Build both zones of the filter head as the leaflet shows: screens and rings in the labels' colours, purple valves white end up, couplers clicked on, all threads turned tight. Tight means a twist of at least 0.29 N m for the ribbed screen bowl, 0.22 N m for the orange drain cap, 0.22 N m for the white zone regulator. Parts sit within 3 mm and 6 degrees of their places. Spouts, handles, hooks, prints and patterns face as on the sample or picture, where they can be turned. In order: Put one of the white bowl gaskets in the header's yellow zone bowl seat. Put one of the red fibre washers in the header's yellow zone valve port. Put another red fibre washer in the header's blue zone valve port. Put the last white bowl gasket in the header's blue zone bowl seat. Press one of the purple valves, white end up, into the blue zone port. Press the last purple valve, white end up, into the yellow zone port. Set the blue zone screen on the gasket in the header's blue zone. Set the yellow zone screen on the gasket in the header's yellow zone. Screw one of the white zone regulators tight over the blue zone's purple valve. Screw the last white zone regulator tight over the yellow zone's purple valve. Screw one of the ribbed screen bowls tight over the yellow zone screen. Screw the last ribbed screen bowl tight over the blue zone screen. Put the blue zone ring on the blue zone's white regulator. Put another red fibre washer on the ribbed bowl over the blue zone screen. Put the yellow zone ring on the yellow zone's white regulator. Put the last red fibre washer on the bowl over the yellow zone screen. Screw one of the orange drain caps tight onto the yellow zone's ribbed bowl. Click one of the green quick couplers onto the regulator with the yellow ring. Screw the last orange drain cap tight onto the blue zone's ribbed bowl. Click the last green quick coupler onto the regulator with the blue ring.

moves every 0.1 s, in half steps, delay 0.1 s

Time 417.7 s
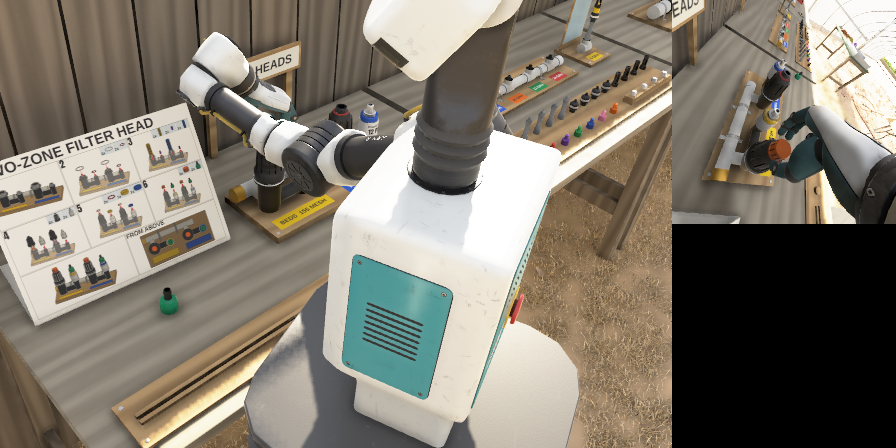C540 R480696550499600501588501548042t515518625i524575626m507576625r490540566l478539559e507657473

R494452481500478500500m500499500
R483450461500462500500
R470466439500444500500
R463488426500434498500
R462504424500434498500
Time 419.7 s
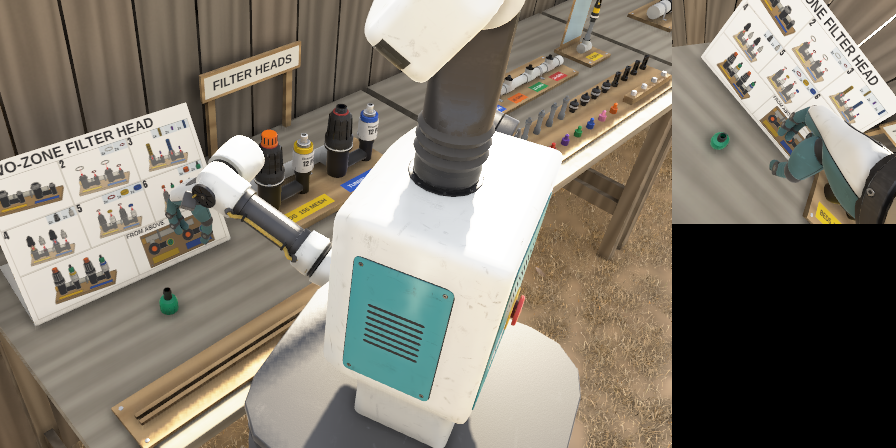C540 R448717490501600500412501548040t515519625i524574626m506574625r490540566l478539559e532690436

R467544436498432500500
R468540442500436502500
R472534447500444502500
R481522463500462500500
hold
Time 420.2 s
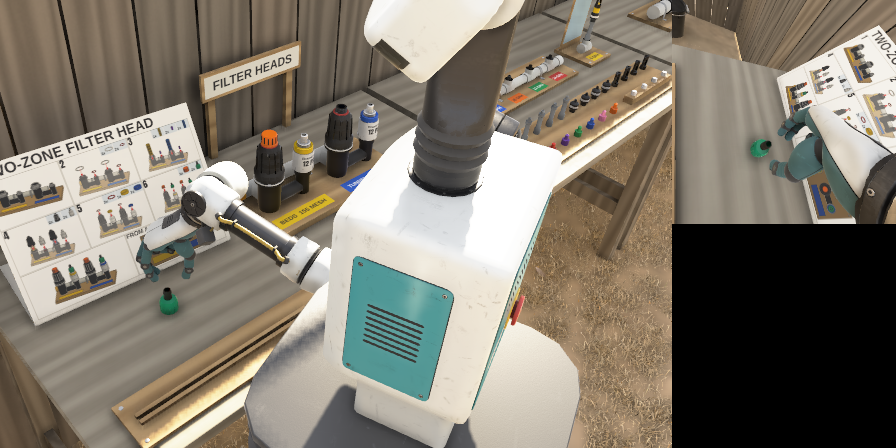C540 R440729475500600500400500491040t515519625i524574626m506574625r490540566l478539559e527690434

R499498496
hold
hold
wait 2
R500498500
hold
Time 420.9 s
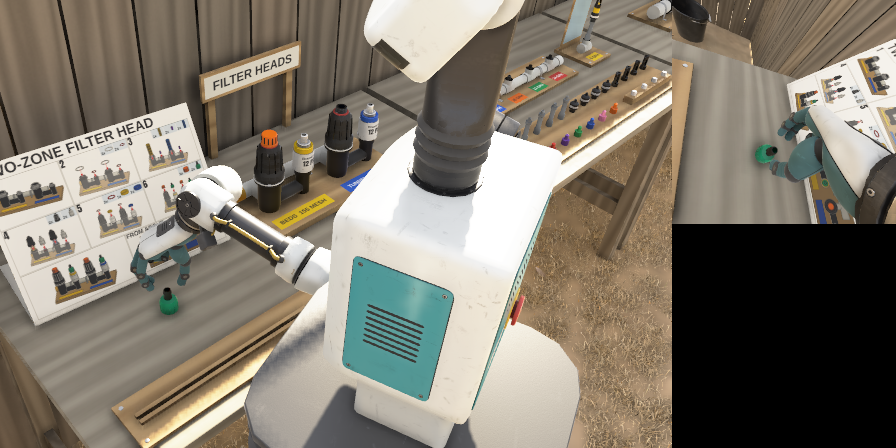C540 R439730473501600500401501484040t515519625i524574626m506574625r490540566l478539559e526689434

hold
R502498498
hold
R502502498t500502500i500498500m500498500
R501512496t500509498i500495499m500496499r500500499
R503522493t500505500i500495500m500495500r500500501
R503522493t501510498i500495499m500496499r500500499l501500499
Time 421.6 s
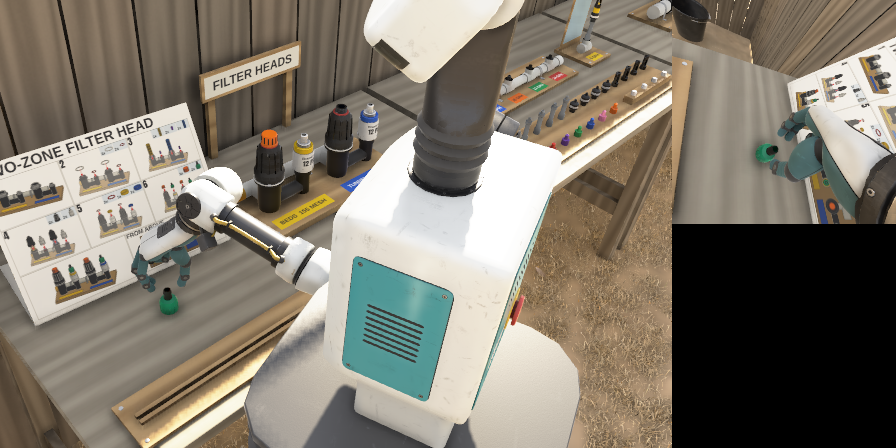C540 R439732473501600500401501484036t515522624i524572625m506573625r490540566l478539559e526689434

R501518496t500498500i500499500m500500501r500501500l501500500
R500514498t500498500m500500501
R500512498m500500501r500500501l500500501
Rt500499501m500499500
hold
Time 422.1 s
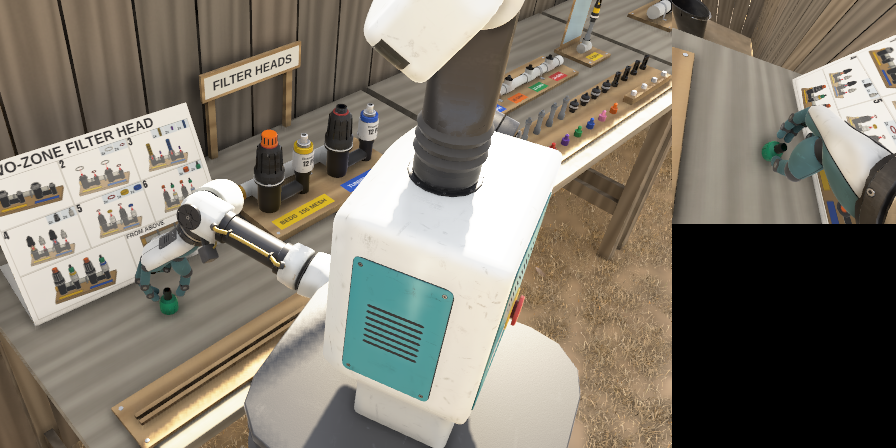C540 R439737473501600500401501484030t515524624i524569625m506570626r490541566l479539559e527690433

R500496498
hold
Rt500505500i500496500m500494500
R500498498
Rt500505500i500496500m500494500
Rt500505500i500496500m500494500
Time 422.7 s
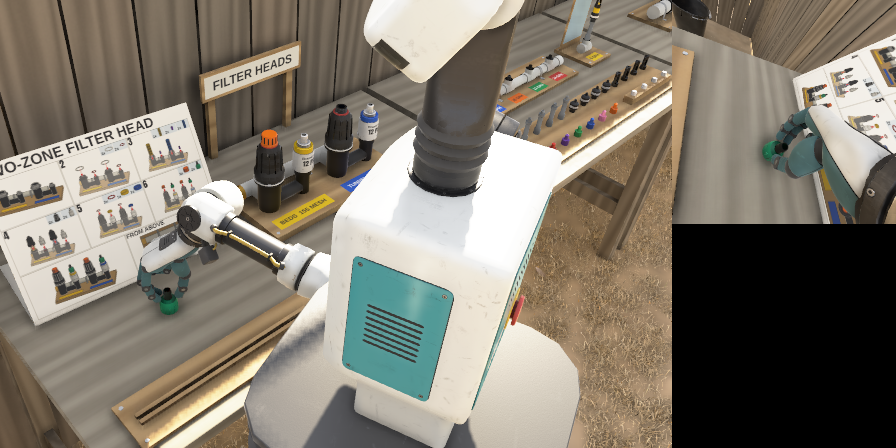C540 R439738473501600500401501484022t515528625i524566625m506564626r490540566l479539560e527690433

Rt500504500i500496500m500494500
Rt500505500i500496500m500494500
Rt500505500i500496500m500494500
Rt500500499i500496500m500499499
Rt500500499i500496500
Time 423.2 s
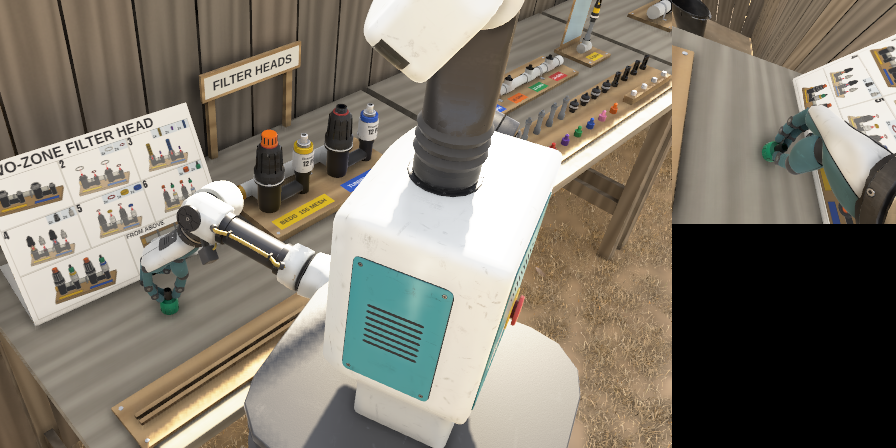C540 R439738473501600500401501484011t515533625i524560625m507558627r490540566l479539560e527690433

Ri500495500
Ri500495500
Ri500495500
Rt500505499i499499499m500498499r500500499l500500499
R502490498t501511497i499498498m499496498r500500497l500500497
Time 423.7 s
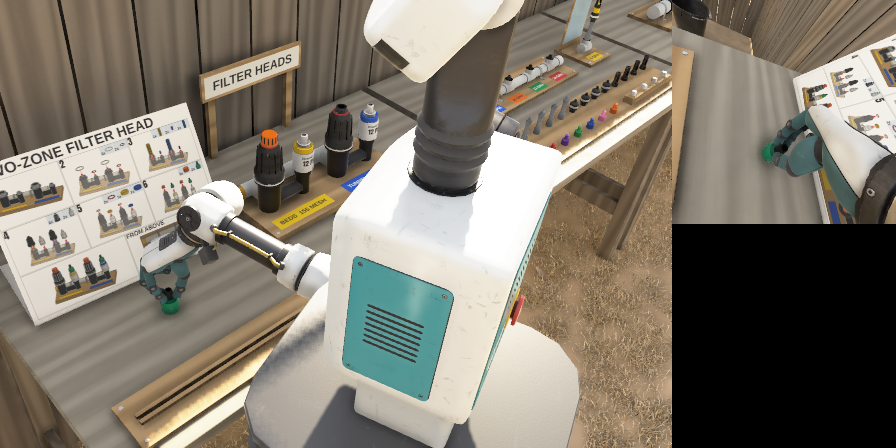C540 R439738473501600500401501484010t515531624i524555626m507558625r490540566l479539560e527690433

R502466498t502516495i498496497m499494497l501500497
R500440498t501513496r500500497
R500418498t500509497m500495498r500500497l501501497
R500408498t500508498r500500497
R500406498r500500497
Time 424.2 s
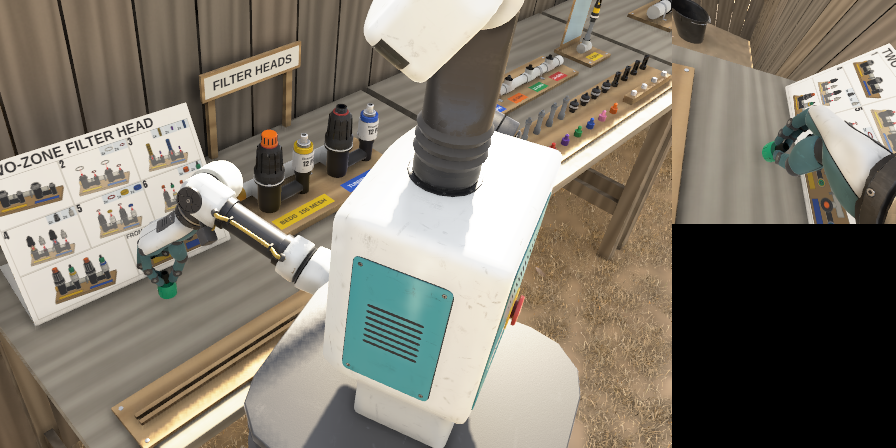C540 R439725473500600500401500484007t516534624i523556625m506557625r490540562l479540556e526689433

R502408498t500511497i499494498m500494498r500500497l500500498
R500406500t500510497i500495498m500495498l500500498
R500412498r500501497l500500498
R500424498t500509497i499495499l500501498
R502444498i499496499
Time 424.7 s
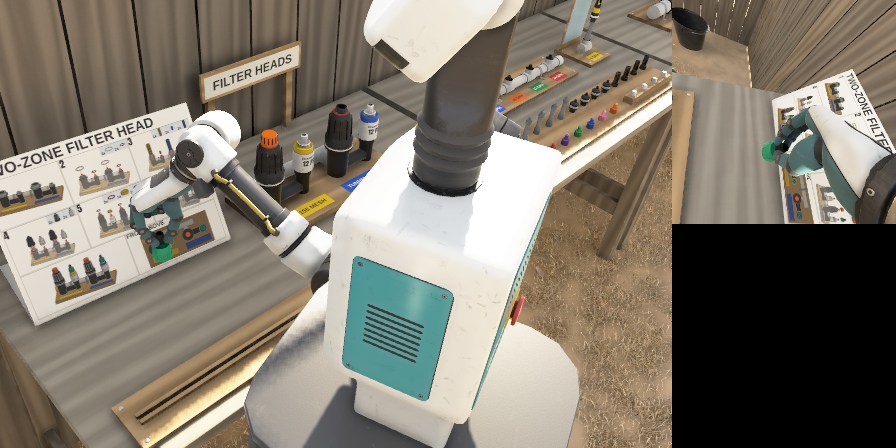C540 R439701473500600500401500484007t516534624i524555625m506557625r490540558l479540552e521687437

R502470498r499501499
hold
hold
Rr500502499l500501499
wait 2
B499497500
B497492500
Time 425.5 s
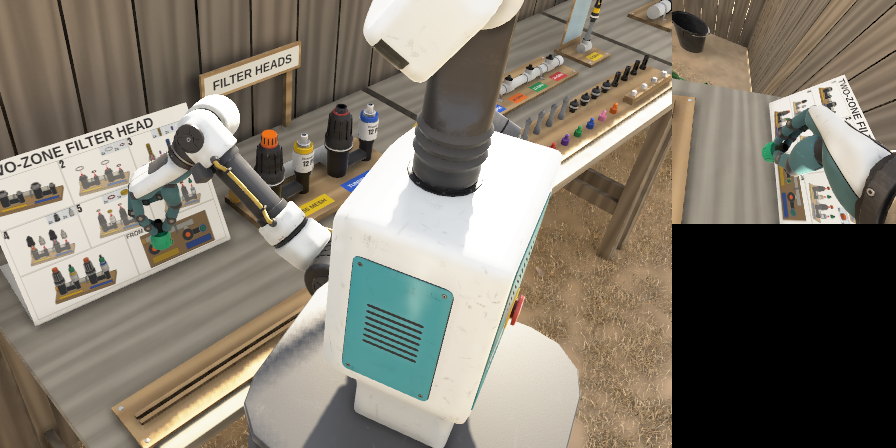C540 R439696473501600500401501484007t515534624i524555625m506557625r490543556l478542551e518685439

B495487500
B494482500
B492477500
B491473500
B490470499
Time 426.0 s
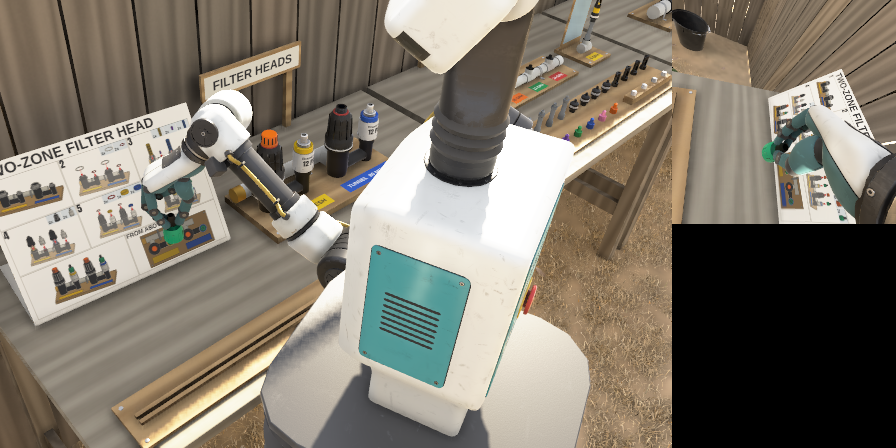C540 R446696480501600500401501484007t515534624i524555625m506557625r490543556l478542550e527685447

B488467499
B487462500
B486460500
B485457499
B484456499
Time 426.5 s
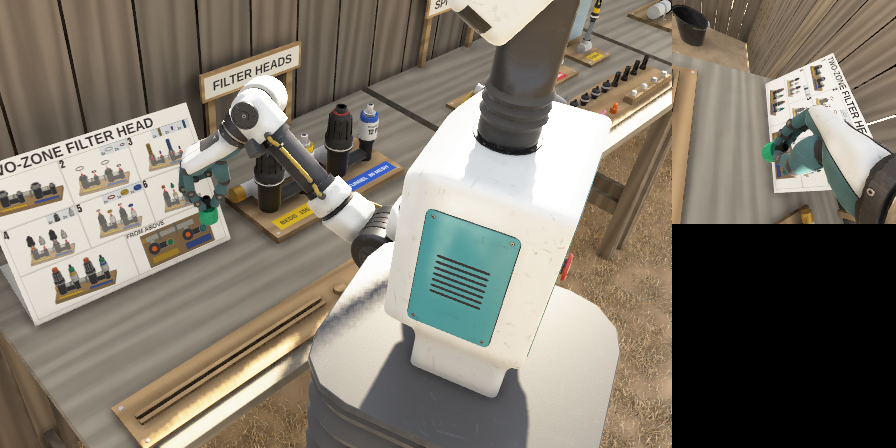C540 R459696493501600500401501484007t515534624i524555625m506557625r490543556l478542550e538685459

B484454500
B484454500
B484452499
B484453499
B484453500
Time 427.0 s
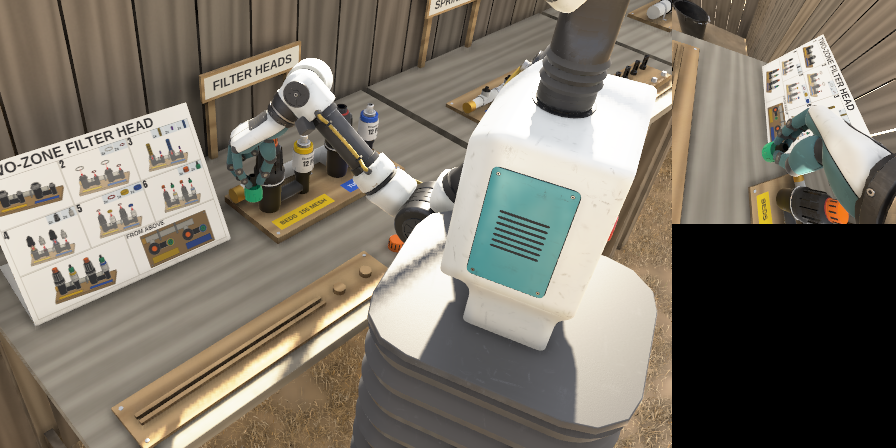C540 R478696511501600500401501485007t515534624i524555625m506557625r490543556l478542550e557685477

B484456500
B484457500
B485459499
B487461499
B488464500
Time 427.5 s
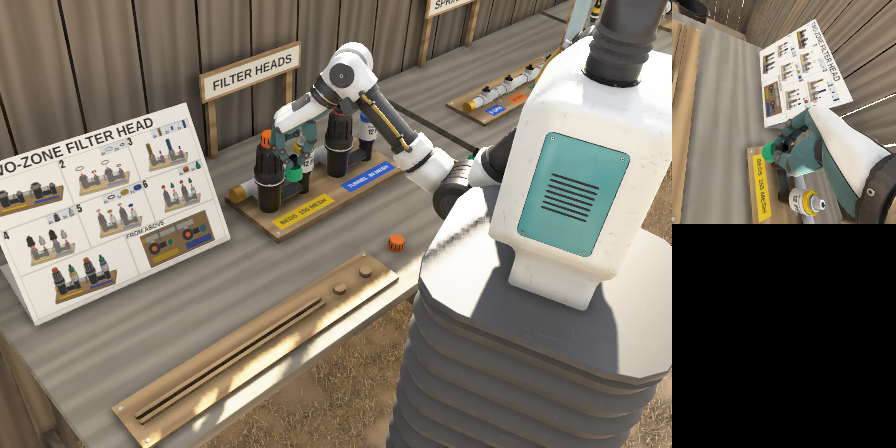C540 R496696529501600500401501485007t515534624i524555625m506557625r490543556l478542550e575685494

B489468500
B490473500
B492477500
B494481500
B495486499
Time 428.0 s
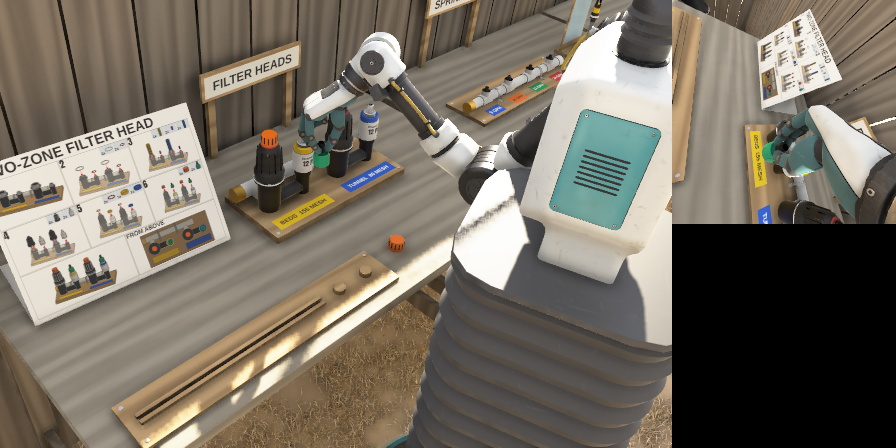C540 R509696541501600500401501485007t515534624i524555625m506557625r490543556l478542550e587685506

B497491500
B498495500
hold
hold
R483486524
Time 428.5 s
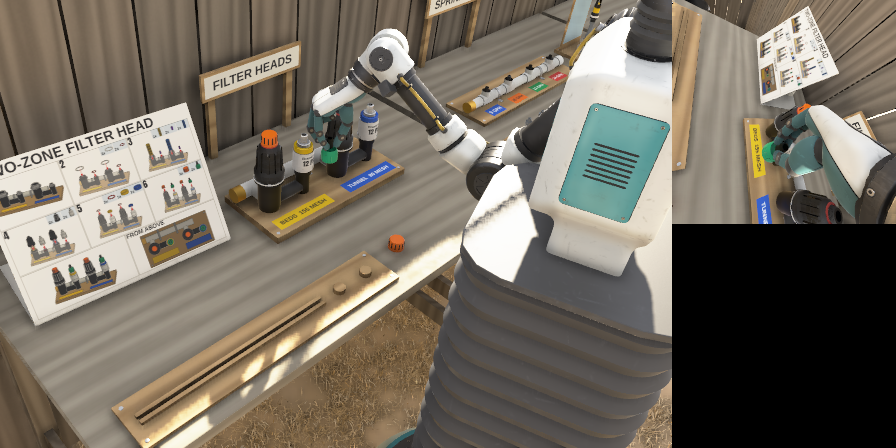C540 R512696545501600500401501485007t515534624i524555625m506557625r490543556l478542550e591685510

R463476555
R450468577t499510497m500494497
R447472582t499511497i499495498
R457490565500500502500t500513496i498494498m500493497
R471508544
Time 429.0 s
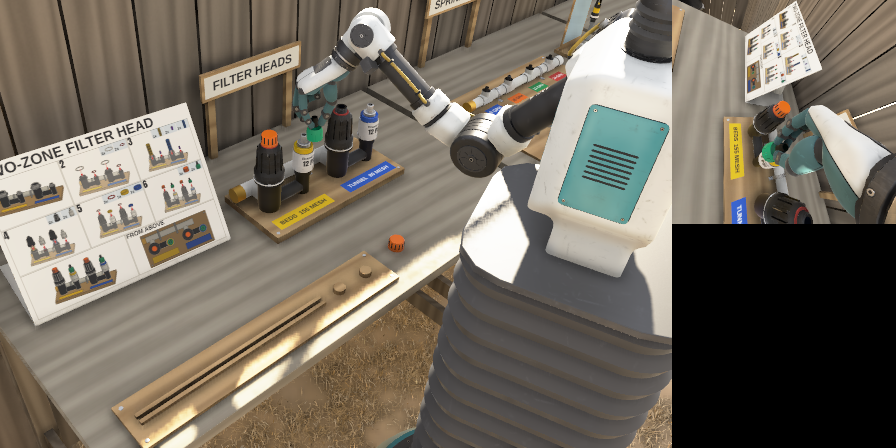C540 R503691559501600500401501485007t515534624i524555625m506557625r490543556l478542550e582676522

R486510518
hold
Rt500511496i499495498
Rt500509498i500496499m499495498
R500498498
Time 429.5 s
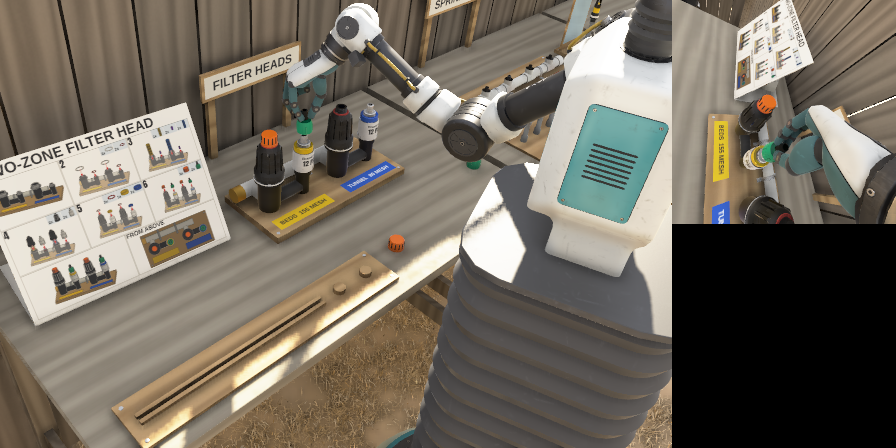C540 R498693565500600500401500485007t515534624i523555625m507557625r490543556l478542550e580672526

R500502498t500509497
R500506498m500494497
R502508498
R502508498
R502508498
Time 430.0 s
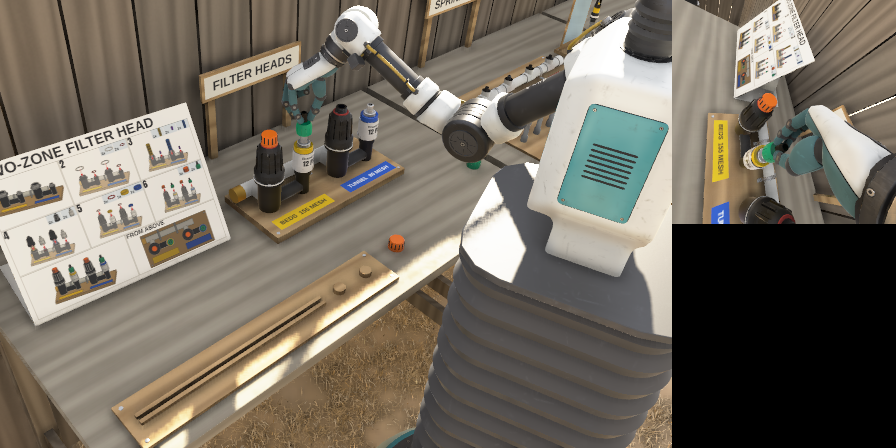C540 R498695566500600500401500485007t515534624i524555625m506557625r490543556l478542550e580673526

R502508498
R502508498
R501508496
R501506496
R502508498
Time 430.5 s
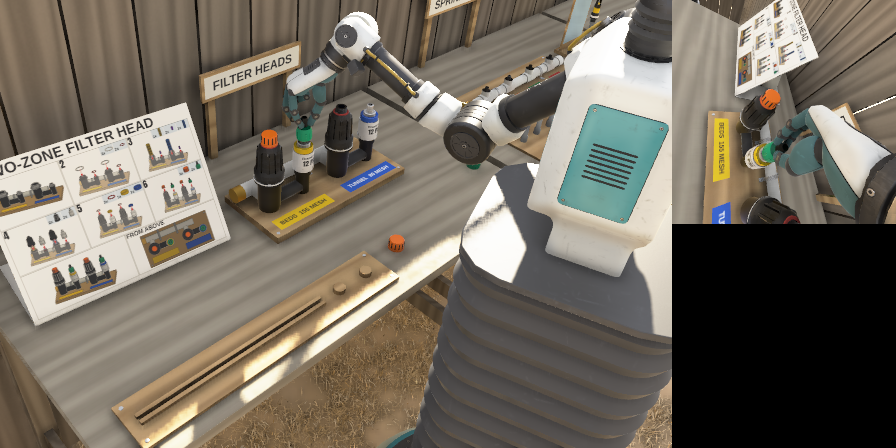C540 R498698566500600500401500485007t515534624i524555625m507557625r490543556l478542550e581674525

R502506498
R502502498
hold
hold
hold
hold
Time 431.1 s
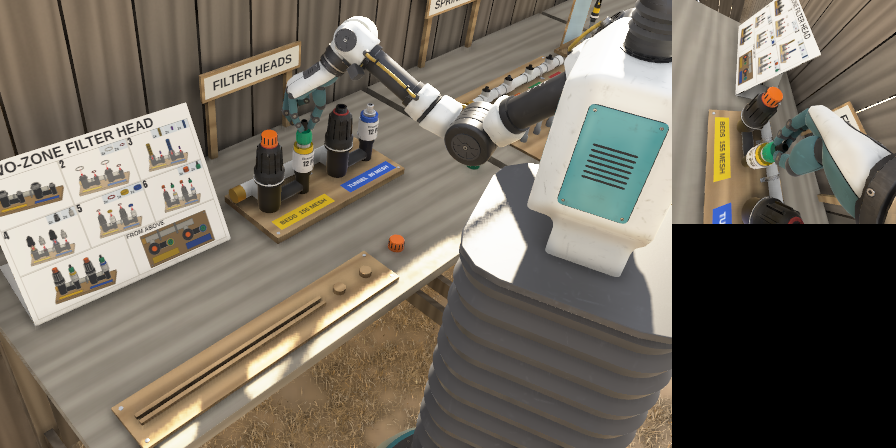C540 R498700566500600500401500485007t515534624i524555625m506557625r490543556l478542550e581674525

R500498498
R500502498
R501506496
R501510496t501511497i498496498
R501512496t501513496
R502516498t502515496i499495498m499494498
